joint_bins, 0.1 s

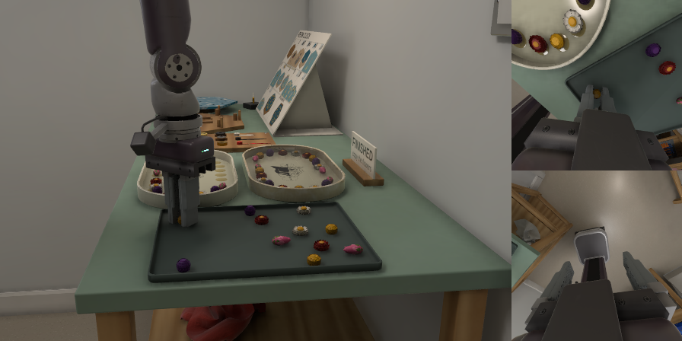R joints -17 14 15 127 0 23 17, 334 -106 234, 0 0 -100, 0 -100 0, 94. L joints 44 32 61 80 0 6 38, 281 406 18, 0 0 -100, 99 -13 0, 15. Torso joints 813. Base. Camera 708 -193 304, -43 86 -28, 89 45 -1

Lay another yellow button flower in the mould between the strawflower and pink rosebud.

128 128 128 128 128 128 128 255 130 122 127 132 128 131 128 39 128 128 128 128
